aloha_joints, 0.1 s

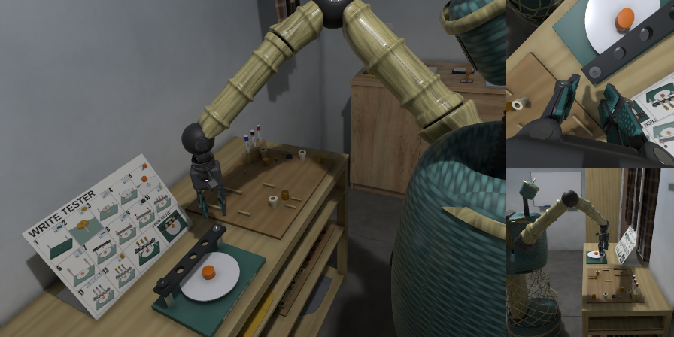R joints 135 13 39 103 -44 -53 106, 713 -3 159, 0 1 -100, 80 60 1, 44. Torso joints 542. Base. Camera 105 595 794, 51 -68 -53, -84 -52 -13
[2.361, 0.220, 0.680, 1.793, -0.771, -0.927, 1.852, 0.39, 0.542, 0.000, 0.000, 0.000]

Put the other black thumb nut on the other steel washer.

[2.361, 0.310, 0.653, 1.822, -0.827, -0.950, 1.707, 0.39, 0.541, 0.000, 0.000, 0.000]
